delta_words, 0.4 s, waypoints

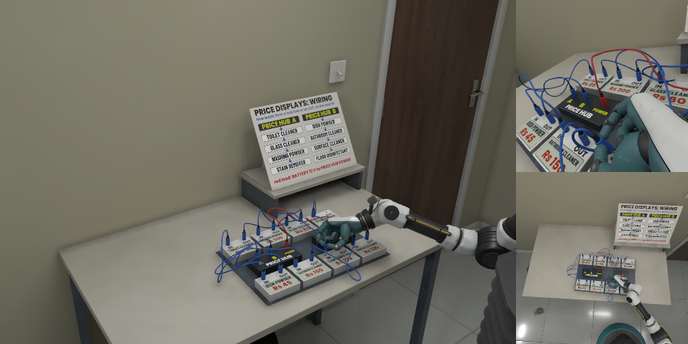R 215 837 1260, -53 58 -62, -79 -8 61, 1, tips 17 35 107, 18 56 109, 7 45 62, -11 43 55, -22 42 51. Base. Camera 899, 1 42 91, 100 -2 0

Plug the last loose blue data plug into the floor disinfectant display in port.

R right 3 up 12 close 1t501506497i501494496m500500500r501499500l501500501 B500500500
